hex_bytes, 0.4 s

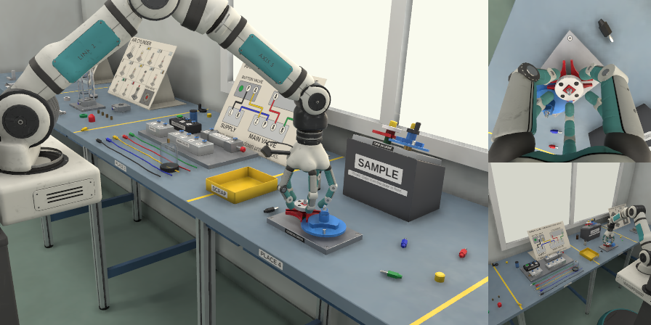R 152 523 1181, -1 100 0, 90 1 44, 59, tips 0 -38 146, 36 -12 146, 22 30 147, -22 31 147, -36 -12 146. Base. Camera 590, 0 34 94, 100 -1 0

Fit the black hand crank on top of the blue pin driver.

9CC7E256C65378F6EE9F4800800800800800800800800800800800800800800800800800800
